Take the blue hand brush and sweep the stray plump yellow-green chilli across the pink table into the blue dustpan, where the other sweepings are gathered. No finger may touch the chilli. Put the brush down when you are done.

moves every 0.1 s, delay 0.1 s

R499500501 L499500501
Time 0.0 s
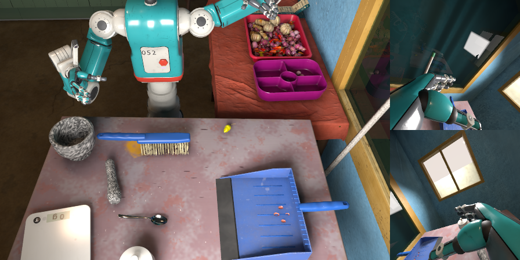C549 R439644406594511468470488405063t510492581i514569582m503570583r492570580l481569568e408691457 L539608434494511401401487505064t510508581i514431582m503430583r492430580l481431568e555630498

L500501499500502499500
L501504496501505497500
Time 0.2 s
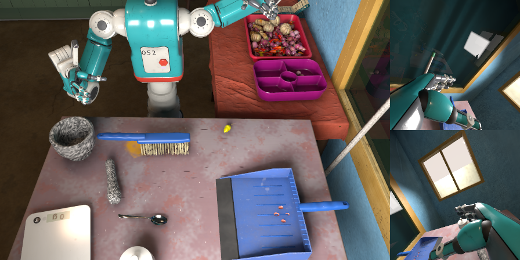C549 R439644406594511468470488405063t510492581i514569582m503570583r492570580l481569568e408691457 L539608433493512401401487505064t510508581i514431582m503430583r492430580l481431568e555630498

R500499501 L502509491502509495500
L502513487503513493500
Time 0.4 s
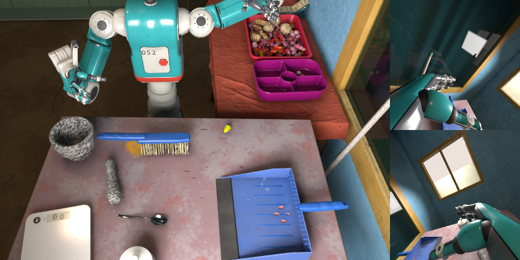C549 R439644406594511468470488405063t510492581i514569582m503570583r492570580l481569568e408691457 L539610431487513402401491512064t510508581i514431582m503430583r492430580l481431568e557634495

L501516485503515492500
L500516484503516491500
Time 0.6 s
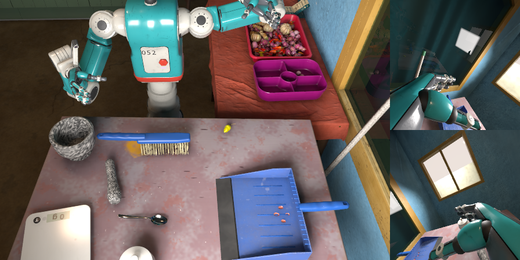C549 R439644406594511468470488405063t510492581i514569582m503570583r492570580l481569568e408691457 L540612429480516403402495520064t510508581i514431582m503430583r492430580l481431568e559638492

L498517483504516491500
L497518484504516491500
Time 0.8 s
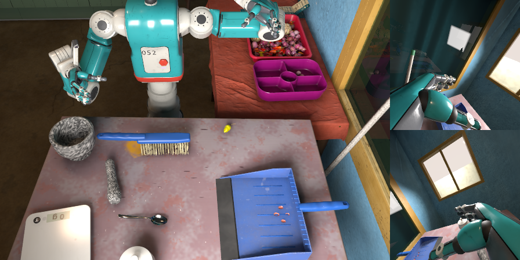C549 R439644406594511468470488405063t510492581i514569582m503570583r492570580l481569568e408691457 L539616425469520407405501532064t510508581i514431582m503430583r492430580l481431568e560649483

L495519486504516491500
L494520486503516491500
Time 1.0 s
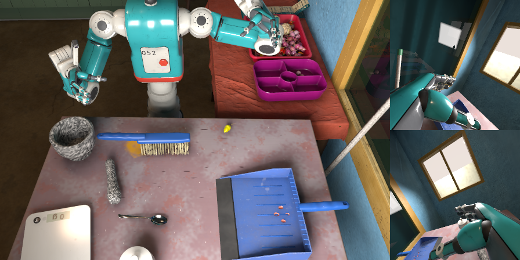C549 R439644406594511468470488405063t510492581i514569582m503570583r492570580l481569568e408691457 L538620421460525412410506543064t510508581i514431582m503430583r492430580l481431568e558657476

L492521486503516492500
L490521487503516492500
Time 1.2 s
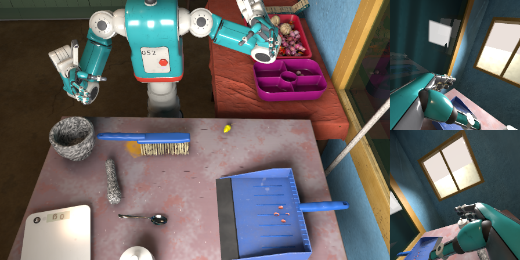C549 R439644406594511468470488405063t510492581i514569582m503570583r492570580l481569568e408691457 L537625418452530418416510553064t510508581i514431582m503430583r492430580l481431568e557662473

L488522488504516491500
L486523488504516491500
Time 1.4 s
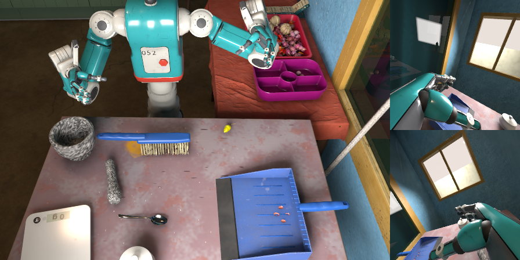C549 R439644406594511468470488405063t510492581i514569582m503570583r492570580l481569568e408691457 L535630415444535425424514563064t510508581i514431582m503430583r492430580l481431568e555667472

L483524489504516491500
L481526490503516491500
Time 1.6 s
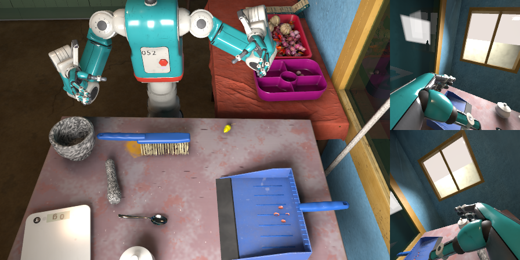C549 R439644406594511468470488405063t510492581i514569582m503570583r492570580l481569568e408691457 L530636412437542435435517574064t510508581i514431582m503430583r492430580l481431568e553671472

L478527491503516491500
L474528493504516491500
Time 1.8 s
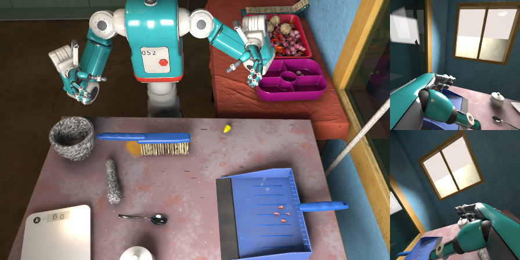C549 R439644406594511468470488405063t510492581i514569582m503570583r492570580l481569568e408691457 L527641411434546441443519580064t510508581i514431582m503430583r492430580l481431568e552673472

L470530494504516491500
L467533495503516491500
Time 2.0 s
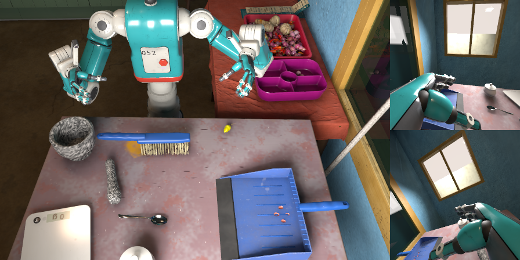C549 R439644406594511468470488405063t510492581i514569582m503570583r492570580l481569568e408691457 L519649409430554453457520588064t510508581i514431582m503430583r492430580l481431568e550676471

L463534497504516492500
L460534500504515492500
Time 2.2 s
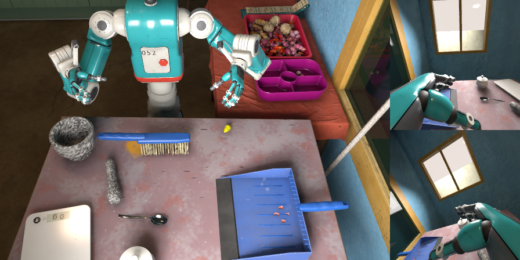C549 R439644406594511468470488405063t510492581i514569582m503570583r492570580l481569568e408691457 L512657408429560463469520593064t510508581i514431582m503430583r492430580l481431568e549679471

L458534502503513493500
L457533503502512493500
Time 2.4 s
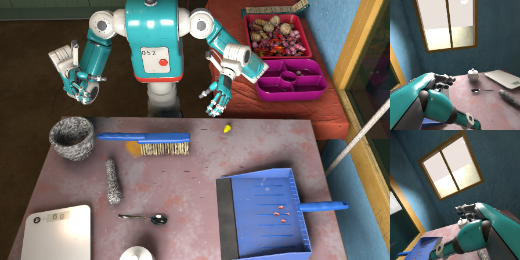C549 R439644406594511468470488405063t510492581i514569582m503570583r492570580l481569568e408691457 L505662408429563470477520595064t510508581i514431582m503430583r492430580l481431568e548680470

L456532505502511494500
L456531507502510495500
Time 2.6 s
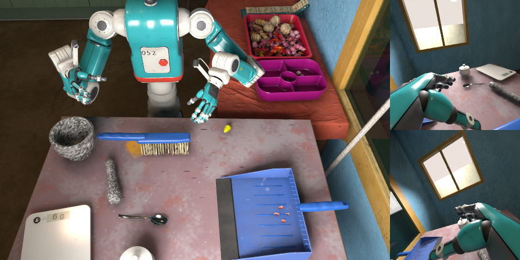C549 R439644406594511468470488405063t510492581i514569582m503570583r492570580l481569568e408691457 L496670409430567477486519597064t510508581i514431582m503430583r492430580l481431568e545683468

L457529508502509495500
L460527508502508496500
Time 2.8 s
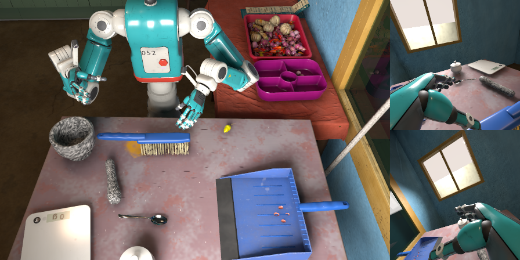C549 R439644406594511468470488405063t510492581i514569582m503570583r492570580l481569568e408691457 L486677411431570483494518598064t510508581i514431582m503430583r492430580l481431568e540686467

L468522507502506497500
L478514506501504498500
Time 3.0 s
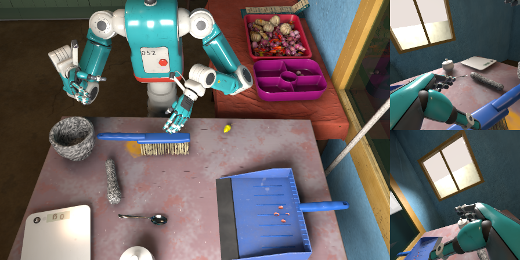C549 R439644406594511468470488405063t510492581i514569582m503570583r492570580l481569568e408691457 L478682412432572488500517599064t510508581i514431582m503430583r492430580l481431568e536690465

L487507504
L494503502
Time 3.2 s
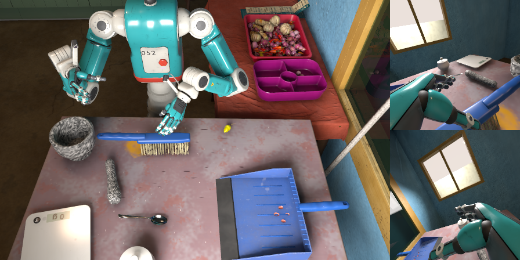C549 R439644406594511468470488405063t510492581i514569582m503570583r492570580l481569568e408691457 L474685413433573490503516599064t510508581i514431582m503430583r492430580l481431568e532692465

hold
L500500501
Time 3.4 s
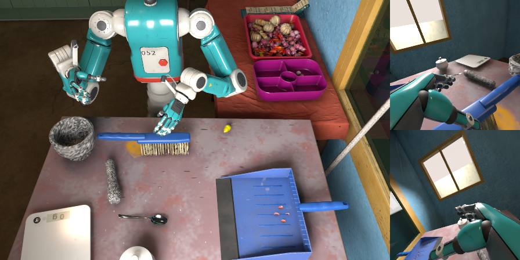C549 R439644406594511468470488405063t510492581i514569582m503570583r492570580l481569568e408691457 L473685413433573490503516599064t510508581i514431582m503430583r492430580l481431568e531692465

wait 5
L501499502
hold
L500499502
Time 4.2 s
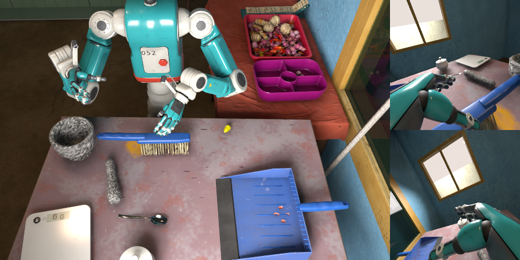C549 R439644406594511468470488405063t510492581i514569582m503570583r492570580l481569568e408691457 L473685413432573490502516599064t510508581i514431582m503430583r492430580l481431568e531692465

hold
hold
L499507500500501499500t500498500i500501500r500503500l500502501
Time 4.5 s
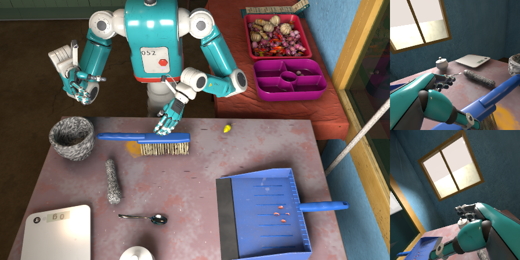C549 R439644406594511468470488405063t510492581i514569582m503570583r492570580l481569568e408691457 L473685414432573490502516599064t510508581i514431582m503430583r492430580l481431568e531693465

L497514499t500492502i500504501m500502500
L496518498t500497501i500502501m500501500r500502500
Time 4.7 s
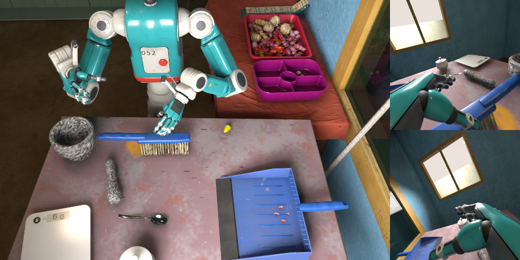C549 R439644406594511468470488405063t510492581i514569582m503570583r492570580l481569568e408691457 L473686413433573490503516599064t510507581i514431582m503430583r492430580l481432568e531693465

L496518498t500501500m500502500
L496518498t500503499
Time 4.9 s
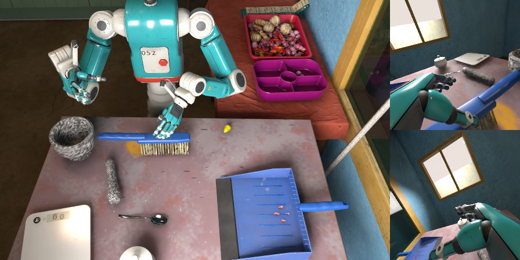C549 R439644406594511468470488405063t510492581i514569582m503570583r492570580l481569568e408691457 L472690413433574491504516599061t510503583i514433583m503431583r492433580l481433569e531694467

L496518499
L496516500
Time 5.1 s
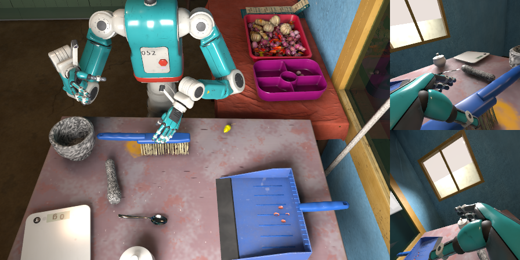C549 R439644406594511468470488405063t510492581i514569582m503570583r492570580l481569568e408691457 L471694412433574491504516599063t510505582i514433583m503432583r492432580l481433569e530695468

L496514501
L497512503
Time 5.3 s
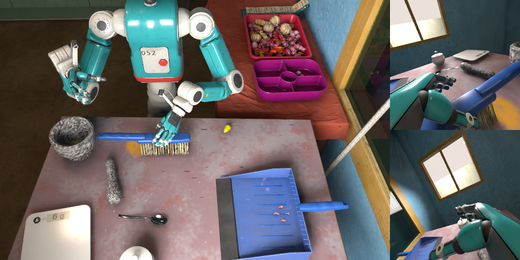C549 R439644406594511468470488405063t510492581i514569582m503570583r492570580l481569568e408691457 L470699412433574490503516599063t510506582i514433583m503432583r492432580l481433569e528697470

L499509504
L500505503
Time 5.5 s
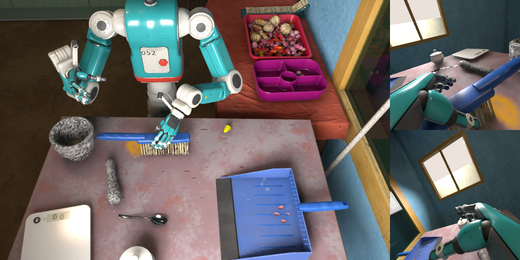C549 R439644406594511468470488405063t510492581i514569582m503570583r492570580l481569568e408691457 L470701412433574491504516599064t510506582i514433583m503432583r492432580l481433569e528697471

hold
L500500501
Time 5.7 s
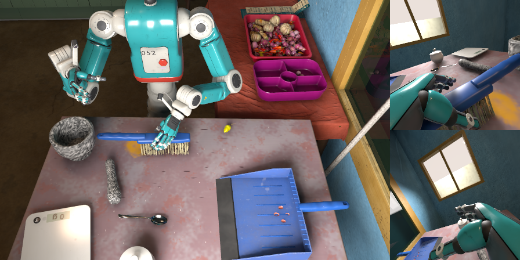C549 R439644406594511468470488405063t510492581i514569582m503570583r492570580l481569568e408691457 L470702413433574490503516599064t510506582i514433583m503432583r492432580l481433569e528697472

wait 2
Lt500493501i500504500m500505500r500505500l500501501
hold
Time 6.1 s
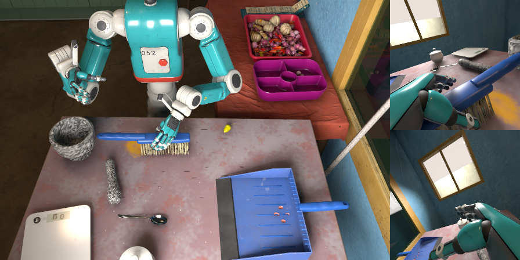C549 R439644406594511468470488405063t510492581i514569582m503570583r492570580l481569568e408691457 L470702413433574490503516599064t510506582i514433583m503432583r492432580l481433569e528697472

Lt500494500m500505500r500505500
Lt500496500i500503500m500505500r500505500l500503502
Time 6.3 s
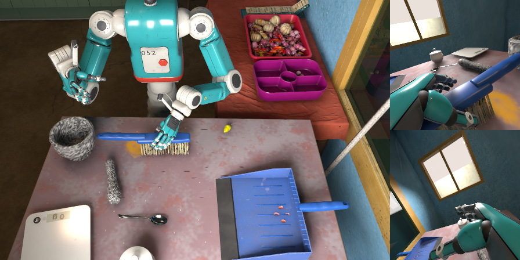C549 R439644406594511468470488405063t510492581i514569582m503570583r492570580l481569568e408691457 L470702413433574490503516599055t510501582i514437583m503436583r492436580l481434569e528697472

Lt500497500i500504500m500505500r500505500l500504502
Lt500496500m500505500r500505500
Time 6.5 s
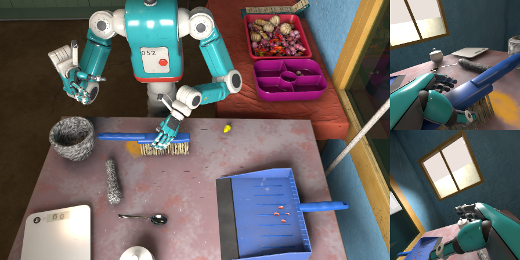C549 R439644406594511468470488405063t510492581i514569582m503570583r492570580l481569568e408691457 L470702413433574490503516599051t510498582i514438583m503438583r492439580l481435570e528697472

Lt500496500i500503500m500505500r500505500l500503501
Li500504500m500505500r500505500l501504501
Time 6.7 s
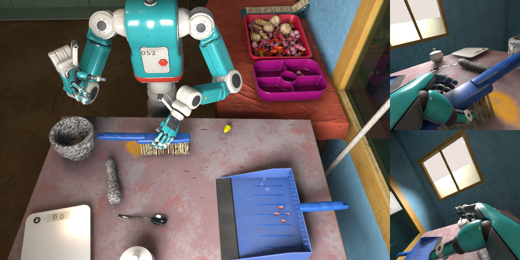C549 R439644406594511468470488405063t510492581i514569582m503570583r492570580l481569568e408691457 L470702413433574490503516599046t510497582i514441583m503442583r492442580l481438571e528697472

Lt500496500m500505500r500505500
Lt500496500i500504500m500505500r500505500l500507501
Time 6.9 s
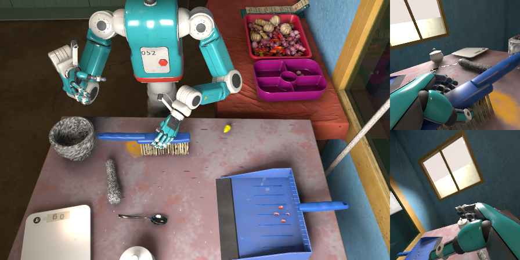C549 R439644406594511468470488405063t510492581i514569582m503570583r492570580l481569568e408691457 L470702413433574490503516599040t510494582i514443583m503446583r492446580l482441572e528697472

Li500504500m500505500r500505500
Lt500501500i500504500m500505500r500505500l500505500
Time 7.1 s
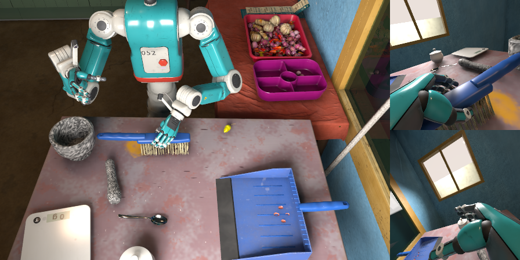C549 R439644406594511468470488405063t510492581i514569582m503570583r492570580l481569568e408691457 L470702413433574490503516599037t510493582i514445583m503448583r492448580l482443572e528697472

Li500505500m500501500r500505500l500498500
Li500505500r500505500
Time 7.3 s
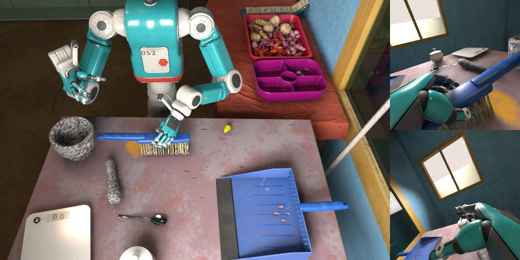C549 R439644406594511468470488405063t510492581i514569582m503570583r492570580l481569568e408691457 L470702413433574490503516599035t510493582i514447583m503450583r492451580l482447572e528697472

Li500506500m500499500r500505500
Lt500496500i500503500m500501500r500502500
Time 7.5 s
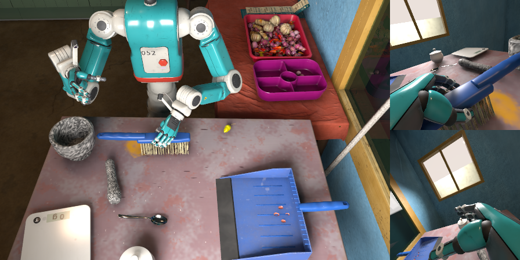C549 R439644406594511468470488405063t510492581i514569582m503570583r492570580l481569568e408691457 L470702413433574490503516599035t510495582i514450583m503450583r492453580l482444572e528697472

Lt500485498i500506498m500504499
Lt501476495i500510497m500507498
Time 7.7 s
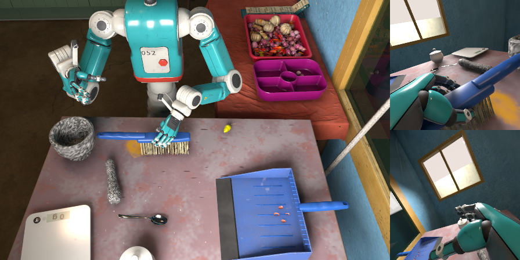C549 R439644406594511468470488405063t510492581i514569582m503570583r492570580l481569568e408691457 L470702413433574490503516599035t510495582i514451583m503450583r492456581l482443572e528697472

L501498501t502475494i500512496r500503499
L505490503500501500500t502475494i499515496m500508498r500504499
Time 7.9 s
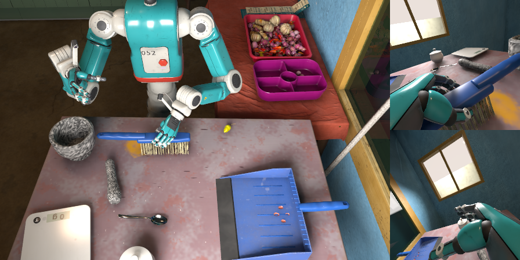C549 R439644406594511468470488405063t510492581i514569582m503570583r492570580l481569568e408691457 L470702413433574491503516599032t510492582i514450583m503451583r492455581l482443572e528697472

L510481504500503500500m500509498
L517476506500506500500
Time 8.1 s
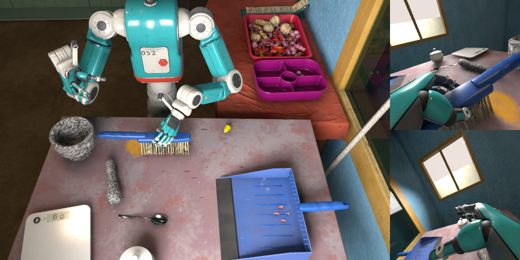C549 R439644406594511468470488405063t510492581i514569582m503570583r492570580l481569568e408691457 L471700413433574491505516599031t510492582i514451582m502452583r491455580l482443572e531696471

L524476509500508500500
L531483511500511500500
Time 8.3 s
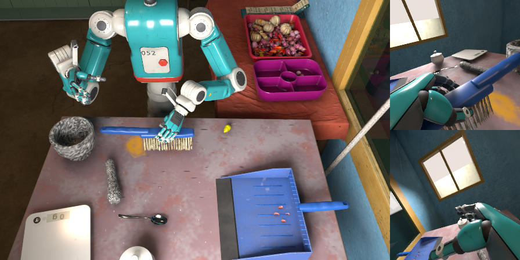C549 R439644406594511468470488405063t510492581i514569582m503570583r492570580l481569568e408691457 L474696414433574494508516598031t510492582i513451582m502452583r491456580l482443572e533694470

L536491513500514500500
L540496514500516500500
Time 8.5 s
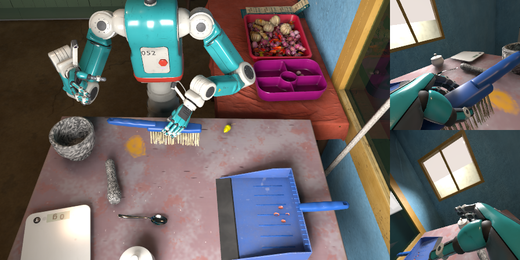C549 R439644406594511468470488405063t510492581i514569582m503570583r492570580l481569568e408691457 L482692417433574501518516597031t510493582i513451582m502452583r491456580l482443572e545685473

L542497515501517500500e527470519
L542498518501517500500e519476519
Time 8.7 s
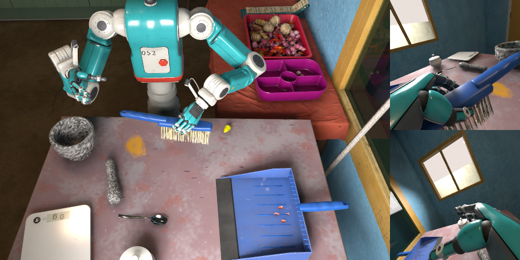C549 R439644406594511468470488405063t510492581i514569582m503570583r492570580l481569568e408691457 L488692419433574507527515595031t510493582i513451582m502452583r491456580l482443572e549681475

L542499522501517500500e513481519
L542500526502517500500
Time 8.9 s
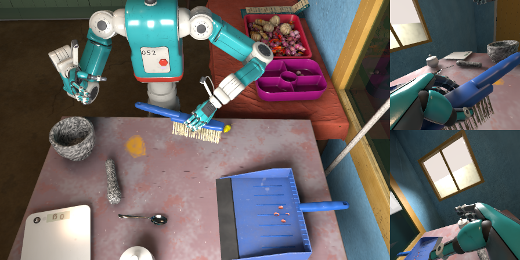C549 R439644406594511468470488405063t510492581i514569582m503570583r492570580l481569568e408691457 L498691423435574516538515591031t510493582i513451582m502452583r491456580l482443572e553676480

L541500530503517500500
L539500534504516500500
